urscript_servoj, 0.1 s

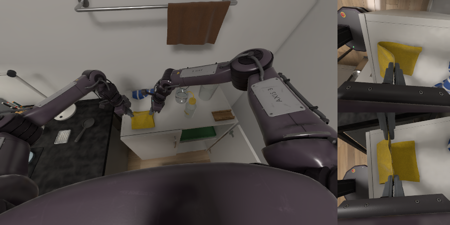R joints 90 12 -119 76 -38 21 72, 515 60 446, -7 44 -89, 100 0 -8, 3. L joints 65 41 -74 78 -79 -1 33, 513 178 446, -8 -29 -95, 100 -1 -8, 3. Torso joints 792. Base. Camera 126 -7 1040, 53 -6 -84, -11 -99 0
servoj([1.5743, 0.2097, -2.0770, 1.3209, -0.6654, 0.3612, 1.2625]) # right
rq_move(249) # right
servoj([1.1346, 0.7219, -1.2896, 1.3691, -1.3858, -0.0229, 0.5742]) # left
rq_move(249) # left
set_torso([0.792])
set_base([0.000, 0.000, 0.0000])

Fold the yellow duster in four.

servoj([1.5370, 0.1188, -2.1075, 1.1357, -0.6903, 0.4854, 1.2334]) # right
rq_move(255) # right
servoj([1.2070, 0.6129, -1.4022, 1.1656, -1.3886, 0.0592, 0.5181]) # left
rq_move(253) # left
